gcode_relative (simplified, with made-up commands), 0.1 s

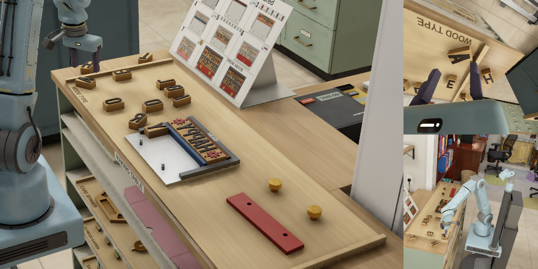R 338 340 73, 0 -1 -100, -57 82 -1, 60. Camera -199 -1320 860, 43 75 -51, 88 -48 3

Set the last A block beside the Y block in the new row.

G91 G1 X-0.4 Y0.5 Z-3.2 A0.0 B-0.1 C0.2 S59.7
